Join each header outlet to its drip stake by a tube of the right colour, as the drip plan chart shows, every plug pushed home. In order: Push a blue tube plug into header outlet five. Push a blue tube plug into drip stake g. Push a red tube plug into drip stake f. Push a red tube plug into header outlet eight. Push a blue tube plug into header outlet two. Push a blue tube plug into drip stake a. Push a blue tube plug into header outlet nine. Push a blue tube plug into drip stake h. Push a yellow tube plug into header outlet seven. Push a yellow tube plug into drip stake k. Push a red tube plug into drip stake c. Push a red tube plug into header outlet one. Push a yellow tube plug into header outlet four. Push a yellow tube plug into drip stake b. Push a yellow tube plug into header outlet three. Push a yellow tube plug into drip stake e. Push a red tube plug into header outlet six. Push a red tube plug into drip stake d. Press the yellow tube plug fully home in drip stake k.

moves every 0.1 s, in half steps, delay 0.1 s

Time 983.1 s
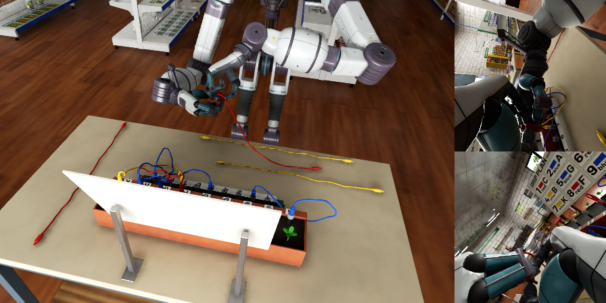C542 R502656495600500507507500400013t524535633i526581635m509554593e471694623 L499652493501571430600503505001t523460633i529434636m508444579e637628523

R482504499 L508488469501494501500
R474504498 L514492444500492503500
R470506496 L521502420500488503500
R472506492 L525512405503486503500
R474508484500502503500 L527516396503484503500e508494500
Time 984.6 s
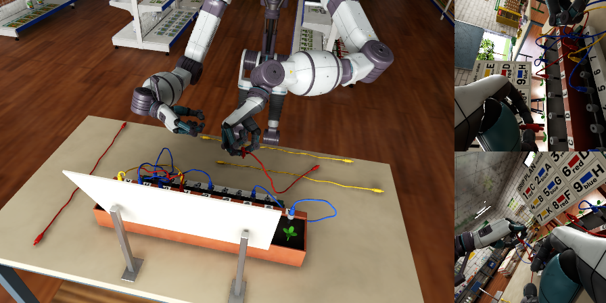C542 R486666475599516506506501400012t524535633i526581635m509554593e460683605 L517658426521575437591509541001t523460633i529434636m508444579e632625520

R485516452499502513500 L523520406500486503500
R483518454499502513500 L515536426500490503500
R482518455500502511500 L509546445499494501500
R485514458500502511500 L502554463
R488512464500502511500 L497552480
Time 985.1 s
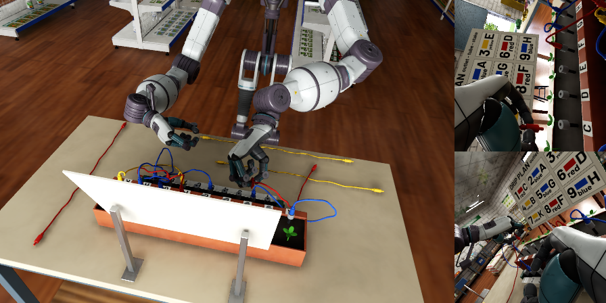C542 R482671462597526504504500400012t524535633i526581635m509554593e458676594 L522666403526577441585510551001t523460633i529434636m508444579e621624518

R492510473500502508500 L497542492497500500500
R495504485500502506500 L497524497
R497500494 L499510499
L500504500
R500502500
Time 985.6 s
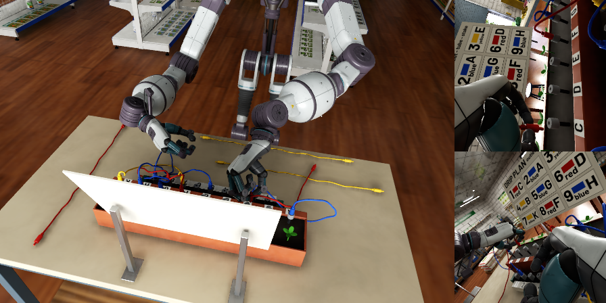C542 R480673456595531503503501400012t524535633i526581635m509554593e457672588 L522675400526576440585511552001t523460633i529434636m508444579e617628519

hold
hold
hold
hold
hold
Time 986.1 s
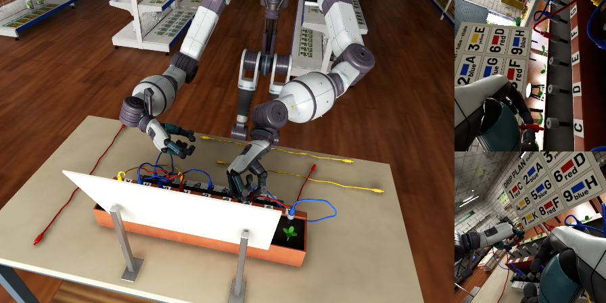C542 R480674456595532503503501400012t524535633i526581635m509554593e457672588 L522675400526576440585511552001t523460633i529434636m508444579e617628519

hold
hold
L494504500499500501500
L490506502497500503500
L489508503496500504500
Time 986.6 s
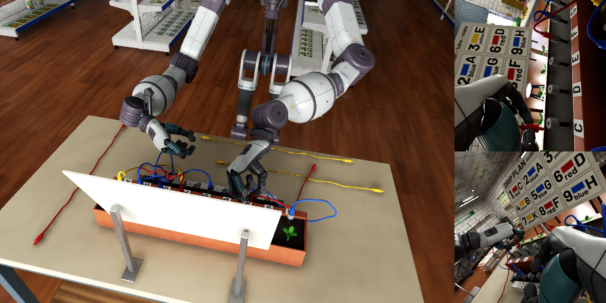C542 R480674456595532503503501400012t524535633i526581635m509554593e457672588 L522675400526576440585512552001t523460633i529434636m508444579e616628519

L490508502496500504500
L494508500
L497508500
L499508499e500498500
L500508500e500498500
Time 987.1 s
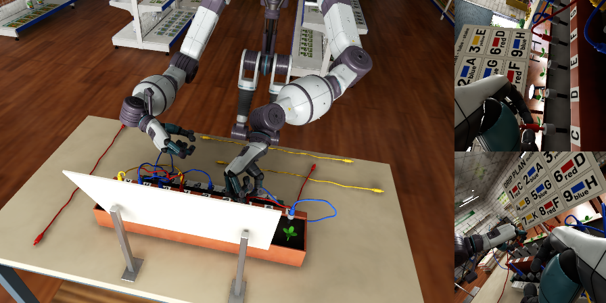C542 R480674456595532503503501400012t524535633i526581635m509554593e457672588 L520677400524575438585515551001t523460633i529434636m508444579e615631520

L500506500
L500508500
hold
hold
hold
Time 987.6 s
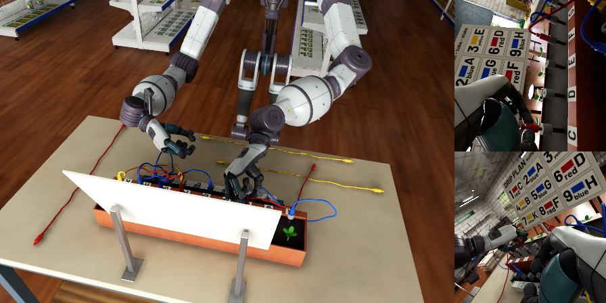C542 R480674456595532503503501400012t524535633i526581635m509554593e457672588 L519679400524575438585515551000t523460633i529434636m508444579e615630520

Lt504484493
hold
L500504500497500500500
L500508500496500502500
L500512500
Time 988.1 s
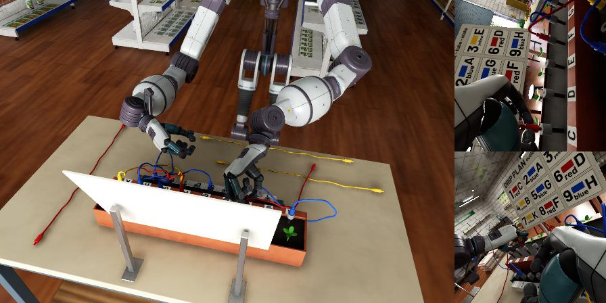C542 R480674456595532503503501400012t524535633i526581635m509554593e457672588 L519679400524575438585516551000t523460633i529434636m508444579e615631521

L501516499
L501520499499500499500
L501522499
L501524499
L501522496
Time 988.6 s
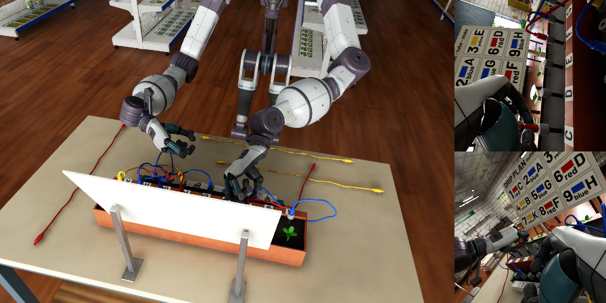C542 R480674456595532503503501400012t524535633i526581635m509554593e457672588 L519681400524574437585517551000t522460633i529434636m508444579e615632521

hold
L501514499
L501510499
L501504499
L500500500
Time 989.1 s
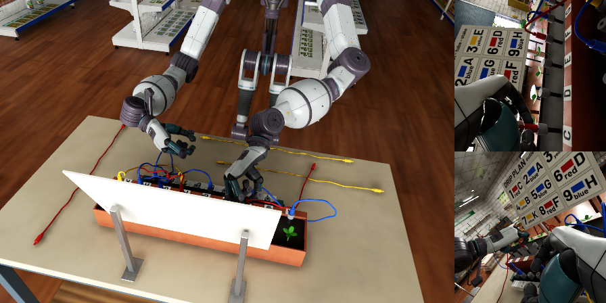C542 R480674456595531503503501400012t524535633i526581635m509554593e457672588 L519681400523574437584517551000t522460633i529434635m508444579e615633521

L500498500
L500498500
L500498500
hold
hold
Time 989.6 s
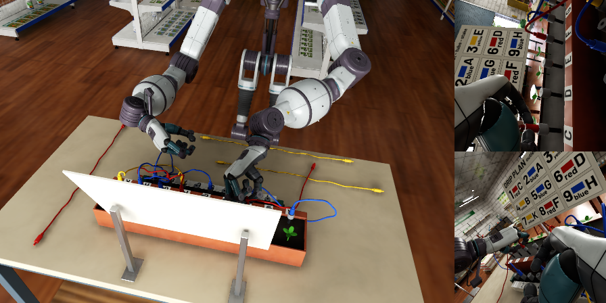C542 R480674456595532503503501400012t524535633i526581635m509554593e457672588 L519680400524574437585516551000t523460633i529434636m508444579e615633521

hold
R503500503497500503500 Lt503486493i502514491
R504498504494498506500 Lt501493497i501507496
R504496507492494512500 Lt499500500i501500500
R507492510488492516500 Lt500501500i500499500
